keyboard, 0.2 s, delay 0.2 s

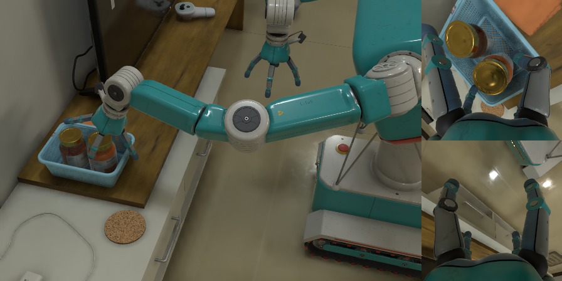R 183 922 1219, 0 100 0, -25 0 -97, 126, tips 0 -73 123, 72 0 123, 0 72 123, -72 0 123. L -267 931 965, -39 92 10, 27 0 96, 84, tips 0 49 123, 95 0 110, 0 -49 123, -95 0 110. Camera 1440, 1 69 72, 100 -1 0

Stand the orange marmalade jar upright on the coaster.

L> x11 thumb 0 -2 0 middle 0 2 0
